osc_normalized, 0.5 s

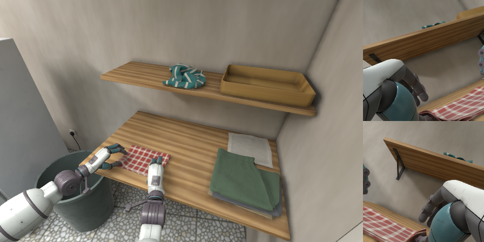R 740 -101 826, 74 34 -58, 59 9 80, 30, tips 21 33 153, 30 83 154, 6 84 154. L 742 98 827, 74 -36 -57, -58 9 -81, 31, tips 21 -33 153, 30 -83 154, 6 -84 154. Base. Camera 246 -393 1504, 78 26 -57, 33 -94 2

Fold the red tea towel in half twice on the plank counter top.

[-0.052, 0.000, 0.003, 0.000, 0.000, 0.000, 0.44, -0.001, -0.008, 0.000, 0.000, 0.000, 0.000, 0.000, 0.000, 0.000, -0.051, 0.000, 0.001, 0.000, 0.000, 0.000, 0.44, 0.000, 0.000, 0.000, 0.000, 0.000, 0.000, 0.000, -0.008, 0.000, 0.000, 0.000, 0.000]
